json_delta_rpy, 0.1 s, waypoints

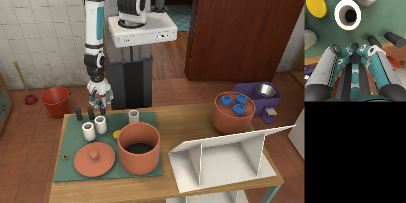R 360 -224 107, 0 0 -100, -98 -21 0, 18, tips 0 -18 145, 17 -5 146, 10 14 145, -10 14 146, -16 -5 146. Base. Camera 1265 -246 922, -71 21 -67, 28 96 1

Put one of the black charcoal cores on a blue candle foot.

{"arm": {"position": {"x": 13.6, "y": 48.2, "z": 10.2}, "rotation": {"roll": 0.1, "pitch": 0.1, "yaw": 5.3}, "grip": 0.16, "thumb": {"thumb_x": 0.0, "thumb_y": 29.9, "thumb_z": -23.0}, "index": {"index_x": -40.6, "index_y": 12.2, "index_z": -38.8}, "middle": {"middle_x": -23.9, "middle_y": -34.1, "middle_z": -37.0}, "ring": {"ring_x": 24.7, "ring_y": -34.3, "ring_z": -38.3}, "little": {"little_x": 39.9, "little_y": 12.9, "little_z": -37.9}}, "base": {"forward": 0.3, "left": -0.6, "turn_left": 0.0}}
